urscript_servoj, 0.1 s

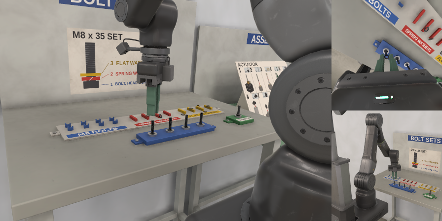R joints -12 29 107 0 44 152, 448 16 940, 0 0 -100, 65 -76 0, 14. Torso joints 476. Base. Camera -58 319 1116, 79 -54 -29, -55 -84 6
servoj([-0.2104, 0.5076, 1.8598, -0.0049, 0.7715, 2.6463])
rq_move(223)
set_torso([0.476])
set_base([0.000, 0.000, 0.0000])

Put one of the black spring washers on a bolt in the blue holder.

servoj([-0.2131, 0.5203, 1.8767, -0.0030, 0.7447, 2.6474])
rq_move(254)
set_base([0.000, 0.000, 0.0001])
